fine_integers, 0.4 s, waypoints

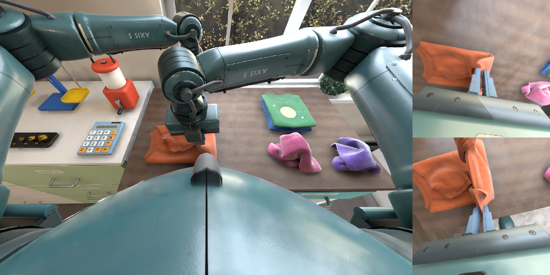R 321 20 917, 13 -9 -99, 1 -100 9, 9. L 479 26 914, -7 -9 -99, 2 -100 9, 7. Base. Head 0 54. Camera 102 0 1237, 58 0 -81, 0 -100 0
32130,2043,91721,30483,297,1945,872,47897,2590,91449,30466,308,-1067,662,0,0,0,13,9503

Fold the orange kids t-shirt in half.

32132,2020,91722,30482,295,1945,792,47904,2566,91449,30468,309,-1065,768,-82,1827,18,13,9498
